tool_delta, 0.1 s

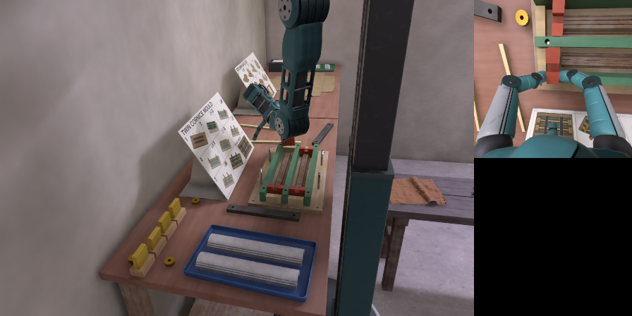R 139 601 1276, 25 97 2, -69 19 -70, 85, tips 0 -18 152, 16 9 153, -100 57 133. Base. Camera 701, -4 47 88, 100 8 0

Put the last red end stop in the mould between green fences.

R499502504500501499486t500506498i490495495m500500500 B500500500
